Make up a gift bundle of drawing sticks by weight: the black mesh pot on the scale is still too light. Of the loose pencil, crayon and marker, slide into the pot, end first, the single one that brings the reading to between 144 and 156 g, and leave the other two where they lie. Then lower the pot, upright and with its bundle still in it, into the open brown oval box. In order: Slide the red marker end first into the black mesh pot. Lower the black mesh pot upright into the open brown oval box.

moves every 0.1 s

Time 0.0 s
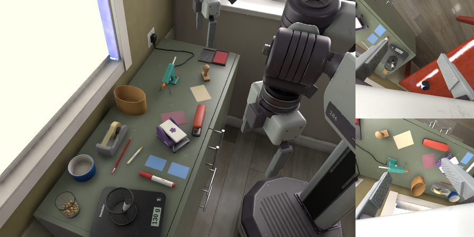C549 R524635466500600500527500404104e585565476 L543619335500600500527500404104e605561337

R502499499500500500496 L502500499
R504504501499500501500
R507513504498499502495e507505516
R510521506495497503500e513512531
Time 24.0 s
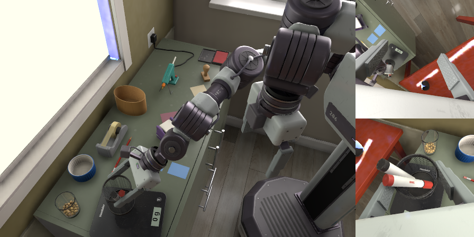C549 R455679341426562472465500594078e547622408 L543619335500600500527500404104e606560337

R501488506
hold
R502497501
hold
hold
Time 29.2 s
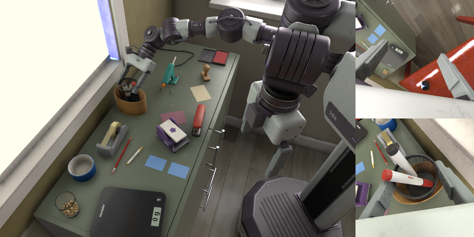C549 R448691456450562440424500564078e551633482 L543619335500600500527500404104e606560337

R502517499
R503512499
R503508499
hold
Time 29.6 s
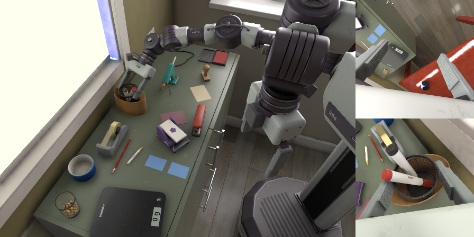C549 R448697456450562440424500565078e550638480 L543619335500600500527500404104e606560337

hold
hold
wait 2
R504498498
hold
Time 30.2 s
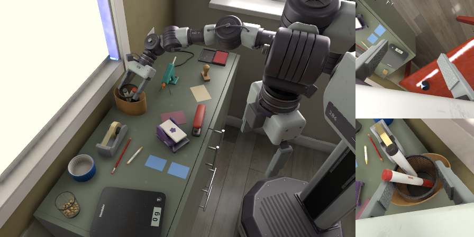C549 R448697456449562440424500565078e550638480 L543619335500600500527500404104e606560337

hold
hold
R503498499500500500512
hold
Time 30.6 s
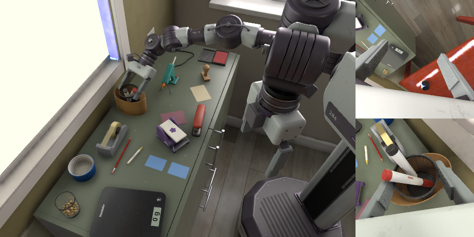C549 R448697456449562440424500564082e550638480 L543619335500600500527500404104e606560337

hold
hold
hold
hold
R504495501
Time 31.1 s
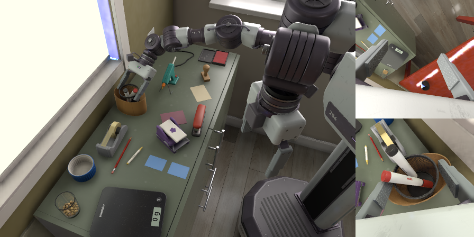C549 R448697456450562440424500564091e550638480 L543619335500600500527500404104e606560337

R508489505
R512480511
R516471515
R518464516
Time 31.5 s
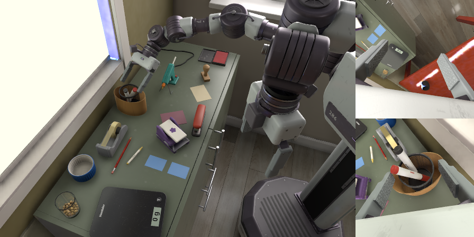C549 R452690461449562440424500565091e554631488 L543619335500600500527500404104e606560337

R516459515
R512461511500500499513
R508465506
R505473503
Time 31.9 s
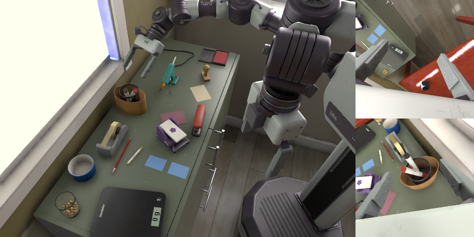C549 R456674466449562440424501565097e560620494 L543619335500600500527500404104e606560337

R504480501
R503488500
hold
R502498499
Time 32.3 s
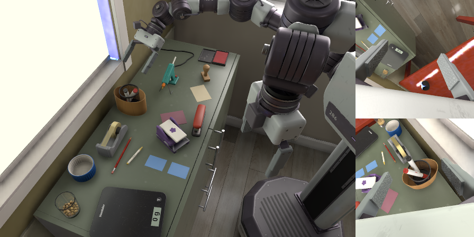C549 R457669467450562440424501565104e560617494 L543619335500600500527500404104e606560337

hold
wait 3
R501499499
hold
hold
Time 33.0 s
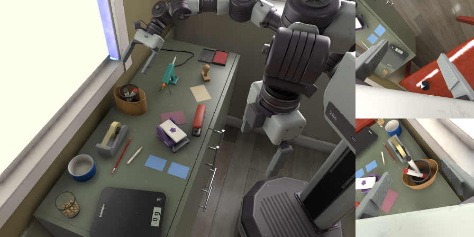C549 R457669467450562440424501565104e560617494 L543619335500600500527500404104e606560337

hold
hold
hold
hold
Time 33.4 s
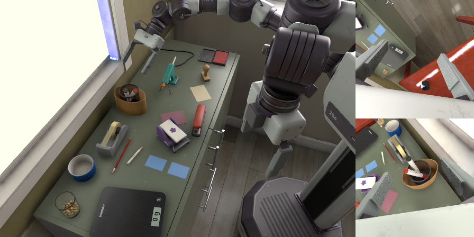C549 R457669467450562440424501565104e560617494 L543619335500600500527500404104e606560337

hold
hold
hold
hold
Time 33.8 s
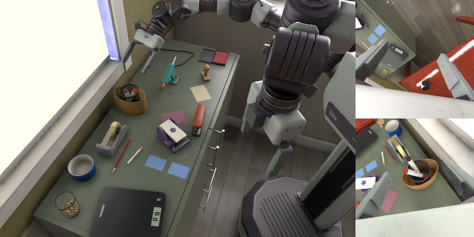C549 R457669467450562440424501565104e560617494 L543619335500600500527500404104e606560337

done
